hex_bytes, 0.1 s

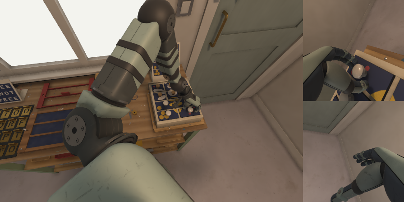R 518 354 -72, 0 100 0, 73 0 69, 81, tips 13 -10 103, 18 89 104, 3 90 105, -11 90 102. L 206 611 323, -1 100 0, -98 -1 19, 40, tips 13 -13 105, 20 -66 105, 5 -65 105, -9 -34 55. Base. Head 47 58. Camera 713, 0 85 52, 100 0 0

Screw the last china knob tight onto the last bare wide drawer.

7FB8028028008008000008008008008008008008008008008008008008087FE7FF7F67FC5DC800800800800800800800800800800800800800800800800800800
